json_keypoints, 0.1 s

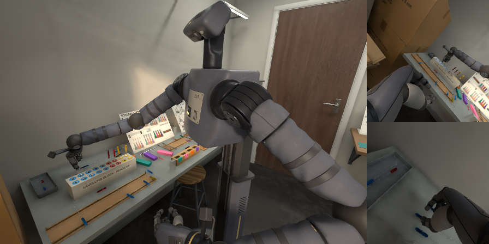R 656 -397 50, -10 -5 -99, 51 -86 -1, 7, tips 15 31 125, 16 62 125, 7 44 74, -10 40 66, -21 40 59. L 281 162 151, -17 -96 -24, -99 16 5, 6, tips 15 -32 125, 15 -62 125, 7 -44 74, -10 -40 66, -21 -39 59. Base. Camera 383 577 603, -34 -88 -32, -94 35 1
{"right": {"points": [667.7, -390.4, 168.8, 649.0, -385.1, 49.6, 662.7, -408.0, 49.4], "thumb": [14.7, 31.2, 124.5], "index": [15.6, 62.0, 125.2], "middle": [6.6, 43.8, 73.7], "ring": [-9.7, 40.1, 65.8], "little": [-21.3, 39.5, 59.2]}, "left": {"points": [301.3, 277.1, 179.8, 268.4, 164.5, 151.6, 294.3, 160.3, 150.3], "thumb": [14.9, -31.8, 124.6], "index": [15.3, -62.2, 125.4], "middle": [6.7, -43.9, 74.0], "ring": [-10.3, -40.1, 65.7], "little": [-21.2, -39.0, 59.4]}, "base": [0.0, 0.0, 0.000]}

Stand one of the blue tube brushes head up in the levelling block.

{"right": {"points": [665.3, -390.5, 144.9, 648.1, -385.8, 25.5, 661.6, -408.6, 25.6], "thumb": [14.7, 31.3, 124.5], "index": [15.5, 62.4, 125.2], "middle": [6.6, 43.7, 73.2], "ring": [-9.7, 40.1, 65.9], "little": [-20.9, 39.5, 58.6]}, "left": {"points": [301.2, 277.2, 179.8, 268.0, 164.6, 151.6, 294.4, 160.3, 150.3], "thumb": [14.9, -31.9, 124.6], "index": [15.0, -62.6, 125.3], "middle": [6.6, -43.9, 73.4], "ring": [-10.3, -40.2, 65.7], "little": [-20.8, -39.0, 59.5]}, "base": [-0.1, 0.0, 0.000]}
